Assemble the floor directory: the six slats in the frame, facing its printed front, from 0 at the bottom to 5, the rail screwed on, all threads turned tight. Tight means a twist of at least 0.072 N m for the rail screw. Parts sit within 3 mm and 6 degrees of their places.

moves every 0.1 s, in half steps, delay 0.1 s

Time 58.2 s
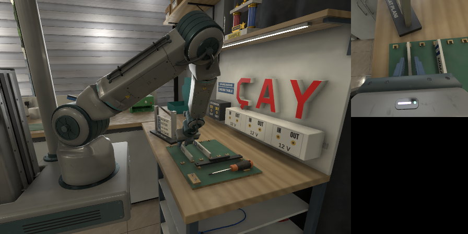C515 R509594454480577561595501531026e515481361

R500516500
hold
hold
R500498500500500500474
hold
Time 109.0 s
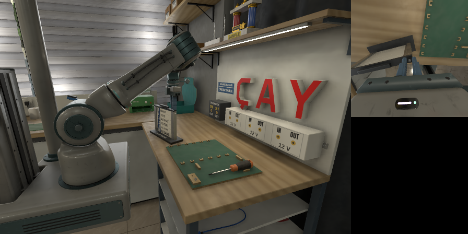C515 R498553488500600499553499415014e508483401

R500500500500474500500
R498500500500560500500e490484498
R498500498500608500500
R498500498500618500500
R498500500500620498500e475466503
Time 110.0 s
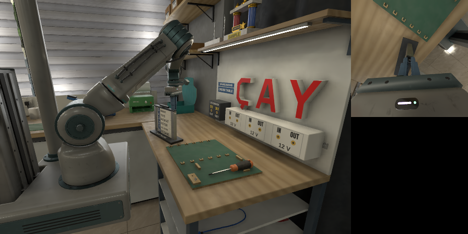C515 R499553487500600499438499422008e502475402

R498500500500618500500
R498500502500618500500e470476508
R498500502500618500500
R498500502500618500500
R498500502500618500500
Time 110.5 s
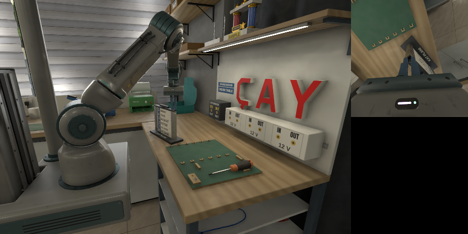C515 R499553487499600499401500514008e494468404

R498500502500620500500e469480511
R498500502500620500500
R500500502500618500500
R500500500498618500500
R500500500498618500500e469488511
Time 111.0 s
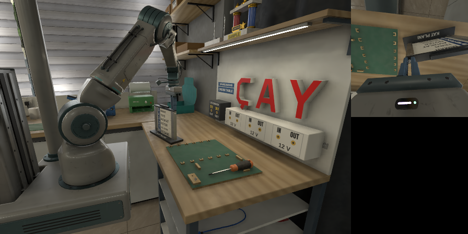C515 R499553487499600499462500592008e485463407

R498500500500618498500
R498500500500618498500
R498500500500618500500
R498500500500618500500e475492513
R498500500500618500500
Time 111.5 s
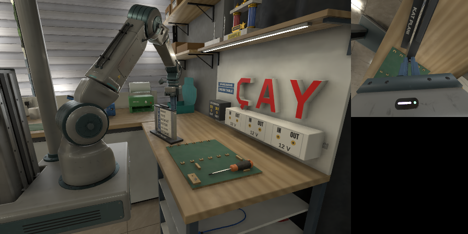C515 R499553488500600500560500580008e476460410

R498500500498604500510
R498500500498526500506
R498500500500442500500
R502500498500392500500e532508485
R502500498500382500500
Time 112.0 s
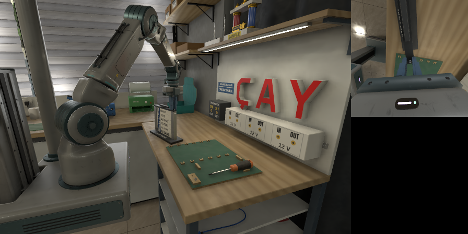C515 R498553488500600499577500563014e473459411

R502500498500380502500
R500500500500380502500
R500500500500382500500
R500498500500382500500
R498500498500382502500e536516486
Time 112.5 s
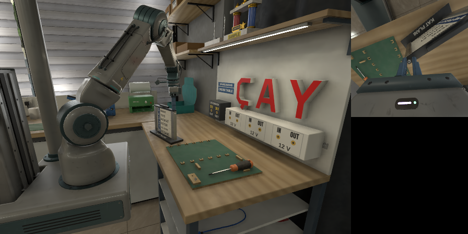C515 R498553488500600499484501599014e481461408

R500500498500382502500
R502500498500382502500
R500500500500380500500e535522489
R500500502502380500500
R500500500500382500500
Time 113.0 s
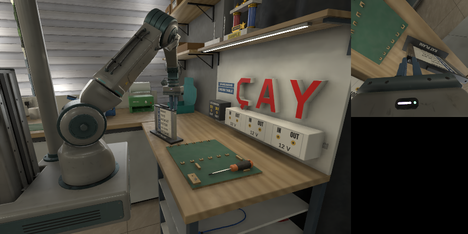C515 R498553488500600499407500536014e490466405

R500500498500382502500
R498500500500382500500e537528492
R500500500500382500500
R500500498500382500500
R500500498500382500500
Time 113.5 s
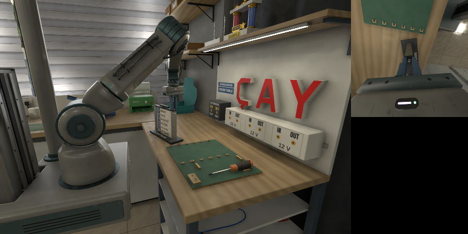C515 R498553488500600499422500438014e498472403

R500500500500382502500e534536495
R502500500500382502500
R502502500500382500500
R500500500500380500500e525534497
R498500500500380500500
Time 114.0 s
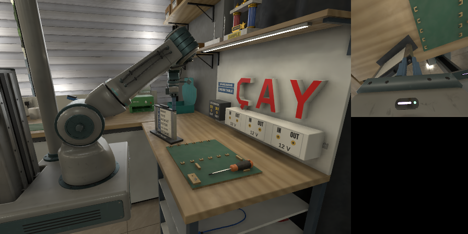C515 R499553488500600499513499401014e506480402

R500500500500382500500
R500500498500382500500e523534499
R498500498500382502500
R500500498500390502500
R500500500500428500500
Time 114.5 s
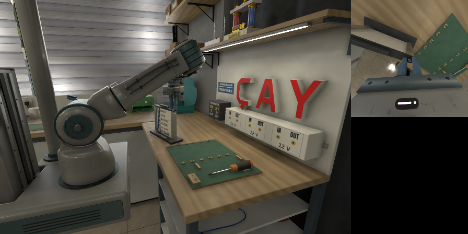C515 R498553487500600499592500461014e512489401

R500500502500470500500
R500500500500494500500
hold
hold
hold
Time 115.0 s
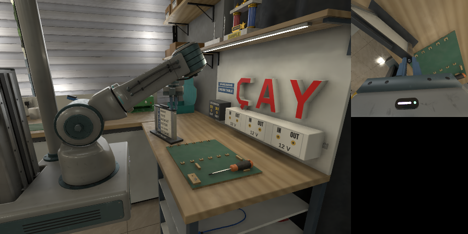C515 R499553488500600499599500483014e513491401

R500500500500546500486e496494499
R500500500500592500500
R500500500500618500500e484470498
R500500500500620498500
R500500500500618498500e479468501
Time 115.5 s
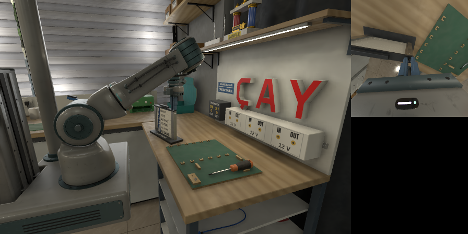C515 R498553488500600499571500429008e511488401

R500500500500618500500
R500500500500618500500
R500500500500620500500e472466504
R498500500498618500500
R498500500498618500500
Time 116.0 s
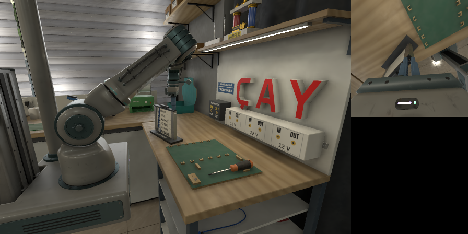C515 R498553488499600500474500403008e505479401

R498500500498618500500e470470506
R498500500498618500500
R498500500500618500500
R498500500500618500500e468472507
R498500500500620500500
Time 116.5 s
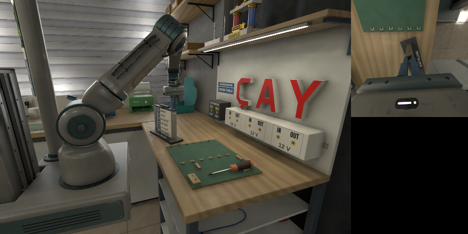C515 R499553488499600500404499473008e497471403

R498500500498620500500
R498500500498618500500e467478511
R498500500498618500500
R498500500500618500500
R498500500500618500500e469482510
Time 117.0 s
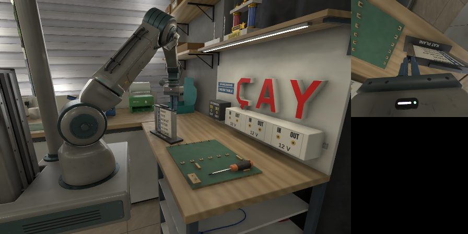C515 R499553488499600499428500569008e488465406

R496498499500618498500
R496498499498618500500
R496498499498618500500
R496498499500618500500e473492510
R496498499500618500500
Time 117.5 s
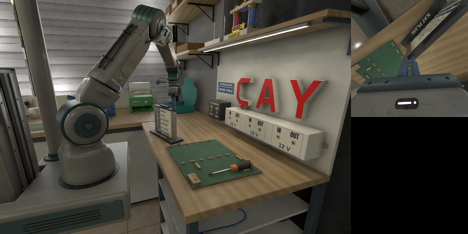C515 R499553488500600499523501597008e480461409

R496498499500618500500
R496498501500618500500
R496498501500602500510
R498498502500526500506
R498500500500442500500
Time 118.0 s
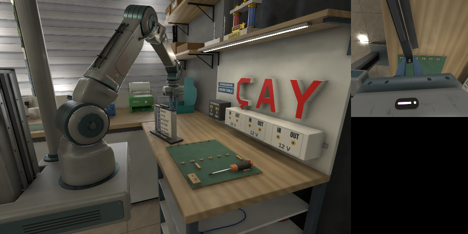C515 R498553488500600500592501538016e472459411

R502502498500392500500e532508487
R502500498500382500500
R500498500500380500500
R498500500500380500500
R500500500500382500500e536514487
